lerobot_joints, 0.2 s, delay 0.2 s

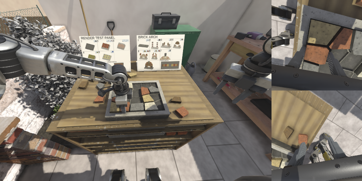R joints 97 86 -89 117 -86 97 -102, 345 -383 208, 0 0 -100, -72 -70 1, 58. L joints 95 21 -113 103 -90 68 -8, 396 50 80, 0 0 -100, 100 1 0, 58. Torso joints 444. Base. Head -2 47. Camera 120 -3 497, 68 -3 -73, -4 -100 0
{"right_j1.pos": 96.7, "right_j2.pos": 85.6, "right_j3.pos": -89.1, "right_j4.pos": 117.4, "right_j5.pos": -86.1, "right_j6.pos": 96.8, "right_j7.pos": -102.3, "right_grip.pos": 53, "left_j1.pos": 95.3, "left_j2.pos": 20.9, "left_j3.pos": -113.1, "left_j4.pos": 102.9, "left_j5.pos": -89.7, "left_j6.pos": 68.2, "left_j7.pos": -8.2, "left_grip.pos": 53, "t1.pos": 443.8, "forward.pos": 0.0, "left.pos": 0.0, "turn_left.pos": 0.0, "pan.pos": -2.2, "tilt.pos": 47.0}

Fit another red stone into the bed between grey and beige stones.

{"right_j1.pos": 96.7, "right_j2.pos": 85.6, "right_j3.pos": -89.1, "right_j4.pos": 117.4, "right_j5.pos": -86.1, "right_j6.pos": 96.8, "right_j7.pos": -102.3, "right_grip.pos": 53, "left_j1.pos": 95.3, "left_j2.pos": 20.8, "left_j3.pos": -113.1, "left_j4.pos": 102.9, "left_j5.pos": -89.7, "left_j6.pos": 68.2, "left_j7.pos": -8.7, "left_grip.pos": 67, "t1.pos": 443.8, "forward.pos": 0.0, "left.pos": 0.0, "turn_left.pos": 0.0, "pan.pos": -2.2, "tilt.pos": 47.0}
